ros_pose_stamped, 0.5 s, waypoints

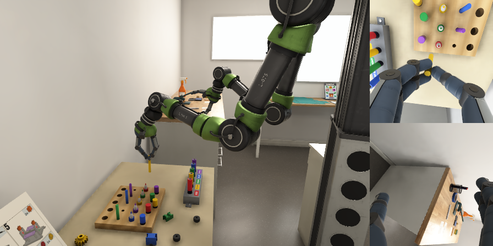R 569 -374 320, 80 -25 -54, 52 -16 84, 126, tips 0 -75 146, 12 74 147, -12 74 147. L 599 119 186, -5 -2 -100, 95 31 -5, 0, tips 0 8 145, 12 -7 146, -12 -7 146. Base. Camera 73 889 594, 40 -87 -28, -91 -42 0
right_pose: {position: {x: 0.5688, y: -0.3742, z: 0.3201}, orientation: {x: 0.708, y: 0.521, z: 0.283, w: 0.384}}
right_gripper: {position: 0.1261}
right_thumb: {thumb_x: 0.0000, thumb_y: -0.0749, thumb_z: 0.1456}
right_index: {index_x: 0.0115, index_y: 0.0737, index_z: 0.1467}
right_middle: {middle_x: -0.0115, middle_y: 0.0737, middle_z: 0.1467}
left_pose: {position: {x: 0.5992, y: 0.1195, z: 0.1863}, orientation: {x: -0.585, y: -0.811, z: 0.022, w: 0.016}}
left_gripper: {position: 0.0000}
left_thumb: {thumb_x: 0.0000, thumb_y: 0.0078, thumb_z: 0.1451}
left_index: {index_x: 0.0115, index_y: -0.0074, index_z: 0.1464}
left_middle: {middle_x: -0.0115, middle_y: -0.0068, middle_z: 0.1464}
base: {forward: 0.0000, left: 0.0000, turn_left: 0.000}

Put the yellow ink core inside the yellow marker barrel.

right_pose: {position: {x: 0.5690, y: -0.3740, z: 0.3201}, orientation: {x: 0.708, y: 0.520, z: 0.284, w: 0.384}}
right_index: {index_x: 0.0115, index_y: 0.0736, index_z: 0.1468}
right_middle: {middle_x: -0.0115, middle_y: 0.0736, middle_z: 0.1468}
left_pose: {position: {x: 0.4429, y: 0.0394, z: 0.1892}, orientation: {x: -0.592, y: -0.805, z: 0.027, w: 0.020}}
left_thumb: {thumb_x: 0.0000, thumb_y: 0.0055, thumb_z: 0.1443}
left_index: {index_x: 0.0115, index_y: -0.0052, index_z: 0.1456}
left_middle: {middle_x: -0.0115, middle_y: -0.0046, middle_z: 0.1457}
